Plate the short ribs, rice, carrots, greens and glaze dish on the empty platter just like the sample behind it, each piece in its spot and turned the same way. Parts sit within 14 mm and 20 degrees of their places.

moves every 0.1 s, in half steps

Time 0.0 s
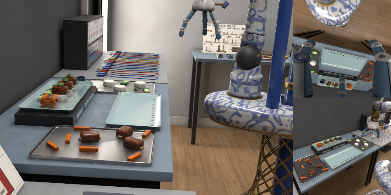C515 R556534637500600500470500405142t500418647i571541647m429541647e623477684

hold
R499504504t500506500i495497500m505497500
R499510513500502500500t500512500i490494500m510494500
R495528536500508500500i490494500m510494500
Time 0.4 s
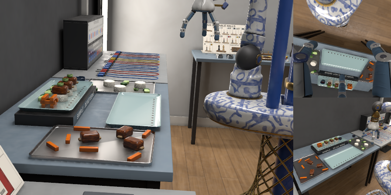C515 R556535639500600500469500405131t500427647i564537647m436537647e624477685

R491550567500512500500t500509499i491495499m509495499
R488568596500516500500t500506500i491495500m509495500
R486578613500520500500t500506500i490495500m510495500
R487582621500524500500t500506500i490494500m510494500
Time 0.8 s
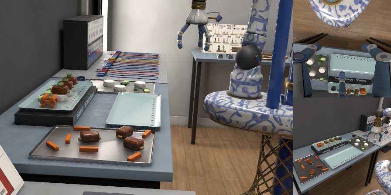C515 R554550660500600500457500410108t500435647i553531647m447531647e629478689

R486584626500524500500t500507500i490494500m510494500
R485584624500524500500t500507500i490494500m510494500
R484586626502524501500t500508500i490494500m510494500
R486584611502520501500t500508500i490494500m510494500
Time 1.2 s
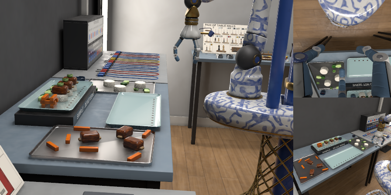C515 R551568686500600499443499418085t500444647i541524647m459524647e629478688

R487584592502516501500t500509500i490494500m510494500
R490580563502512501500t500509500i491495500m509495500
R494574533t500509500i495497500m505497500
R497556513t500512500i496498500m504498500
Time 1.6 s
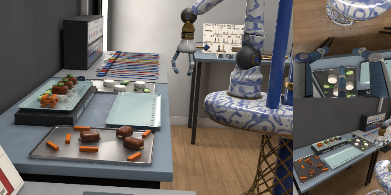C515 R550584697500600499437500422064t500455647i532519647m468519647e618476683

R499534502t500501500
R500514500t500508498i487493496m513493496
Rt500503500i499500500m501500500
Rt500505500i502501500m498501500
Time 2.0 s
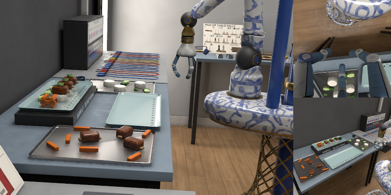C515 R550587697500600500437500422049t500462646i526515646m474515646e614476682

Ri502501500m498501500
Rt500502500i503502500m497502500
R500500500 B503499502
Ri502501501m498501501 B509497508
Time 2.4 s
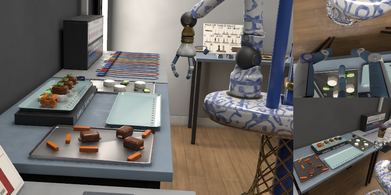C515 R549587697500600500438500422054t500464646i530518646m470518646e614476682

B518494517
B528492525
B536490531
B540489535
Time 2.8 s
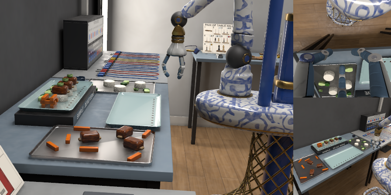C515 R537587698500600500444500417055t500464646i530518647m470518647e604476687

B544488539
B545487540
B544487539
B541488536
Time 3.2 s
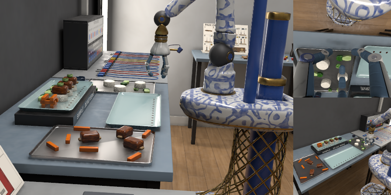C515 R518587698500600500454500411055t500464646i530518647m470518647e586476694

B535491531
B528492526
B520494518
B510497509
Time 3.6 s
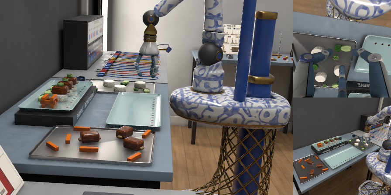C515 R507587696500600500460500408055t500464646i530518647m470518647e574476697

hold
hold
hold
hold
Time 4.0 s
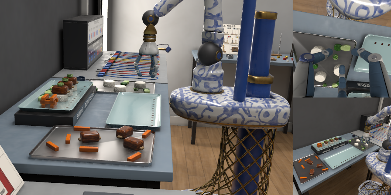C515 R507587696500600500460500408055t500464646i530518647m470518647e573476697

hold
R502502499
R502516501500498500500
R505532503
R507544502500498500500
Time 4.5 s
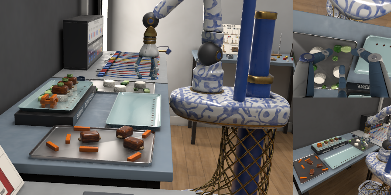C515 R507591696500600500461500408055t500464646i530518647m470518647e571476696

R504546501500498500500
R502546501
R500540500
R500532500
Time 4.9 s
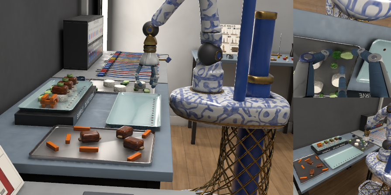C515 R508600696500600500462500408055t500464646i530518647m470518647e563477689

R500522500
R498510501
R494502500
R489500499
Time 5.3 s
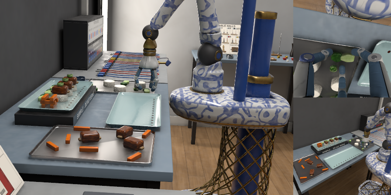C515 R508603696500600500462500408055t500464646i530518647m470518647e560478687

R485500498
R483500498
R485498498
R487498499
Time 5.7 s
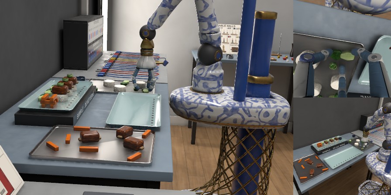C515 R504603696500600500462500408055t500464646i530518647m470518647e557479685

R492500500
hold
hold
hold
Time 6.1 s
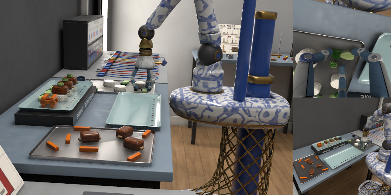C515 R503603696500600500462500408055t500464646i530518647m470518647e556479685

R508502500500506500500
R515504500500510500500
R515506502500508500500
R509508502500506500500
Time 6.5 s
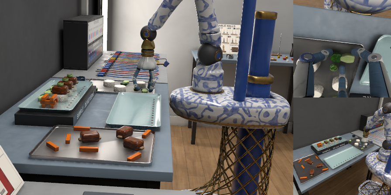C515 R506604696500600500457500410055t500464646i530518647m470518647e557479685

R502508501
R500506500
R500504500
R500504500
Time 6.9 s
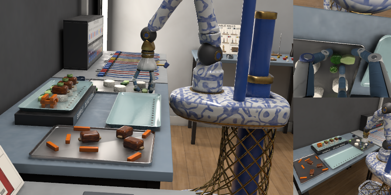C515 R506606696500600500456500410055t500464646i530518647m470518647e556479684

hold
hold
hold
Rt500505500i495497500m505497500
Rt500511500i490494500m510494500
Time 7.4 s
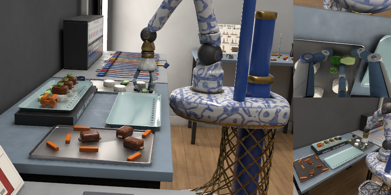C515 R506606696500600500456500410050t500467646i529517647m471517647e556479684

Rt500511500i490494500m510494500
Rt500502500i497498499m503498499
Rt500505498i492496497m508495497
Rt500506497i492495496m509495496
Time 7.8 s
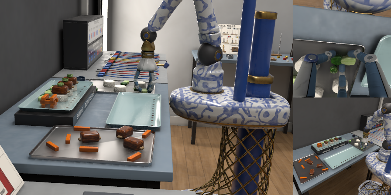C515 R506606696500600500456500410034t500474646i521512646m478513646e556479684

R502494499t500507498
R502486499i495498499m508495497
R499474498i497501500m508494497
R498466494m508493497
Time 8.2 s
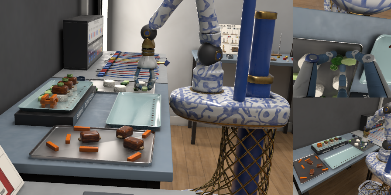C515 R506602696500600500456500410030t500476646i518509645m479514646e559478686

R496468478m507492497
R492482453
R486494423500502500500
R482500401
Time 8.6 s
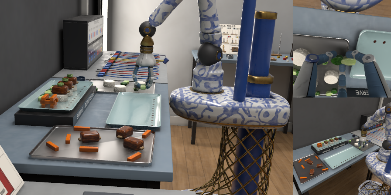C515 R503599684500600500455500411030t500476646i517509645m479513646e562478686

R479498390500502500500
R478500384e481512443
R477500382500502500500i497502500e481516437
R479500379498502501500e484518438
